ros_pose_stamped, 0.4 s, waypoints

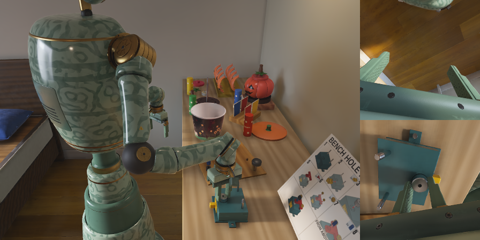R 153 -513 68, 0 0 -100, -93 38 0, 29. L 346 40 31, 0 0 -100, 0 100 0, 110. Base. Camera -468 -922 773, 63 62 -48, 69 -72 -3
right_pose: {position: {x: 0.1534, y: -0.5131, z: 0.0682}, orientation: {x: 0.559, y: -0.829, z: -0.002, w: 0.001}}
right_gripper: {position: 0.0286}
left_pose: {position: {x: 0.3459, y: 0.0402, z: 0.0311}, orientation: {x: 0.000, y: -1.000, z: 0.000, w: 0.000}}
left_gripper: {position: 0.1100}
base: {forward: 0.0000, left: 0.0000, turn_left: 0.000}

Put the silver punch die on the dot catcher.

right_pose: {position: {x: 0.1538, y: -0.5135, z: 0.0595}, orientation: {x: 0.559, y: -0.829, z: -0.001, w: 0.001}}
right_gripper: {position: 0.0269}
left_pose: {position: {x: 0.3461, y: 0.0402, z: 0.0310}, orientation: {x: 0.000, y: -1.000, z: 0.000, w: 0.000}}
base: {forward: 0.0001, left: -0.0002, turn_left: 0.001}
